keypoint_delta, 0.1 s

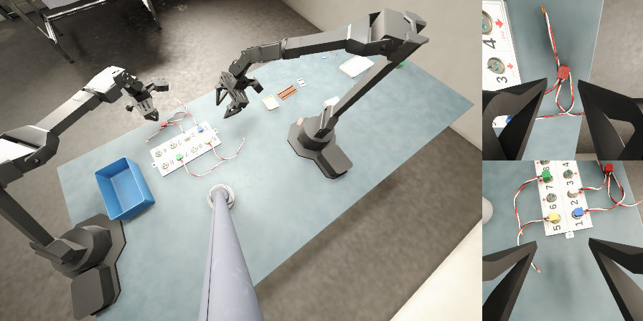R -69 495 398, -46 86 -23, -44 1 90, 66. L -360 557 418, 1 100 4, -53 -3 85, 39. Camera 642, 0 93 36, 100 0 0

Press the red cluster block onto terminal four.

R500500500500500500500500500 L507518505503500500489500493
